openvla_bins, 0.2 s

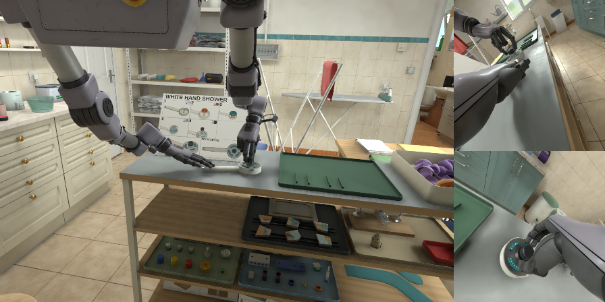R 97 26 1138, -4 94 34, -35 30 -89, 41, tips 15 19 124, 23 75 126, 5 75 125, -11 40 66, -27 37 59. L -155 99 1123, 19 94 27, -98 21 -5, 30, tips 55 -104 74, 30 -143 97, 5 -153 102, -20 -144 98, -44 -120 88. Base. Camera 459, 3 -94 -33

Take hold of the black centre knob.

128 128 128 128 128 128 82 128 132 129 127 122 128 128 122 128 128 128 128 128 128 128 128 128 128 128 128 128 38 128 128 128 128 128 128 128 127 127 128 128 128 128 128 128 128 128 128
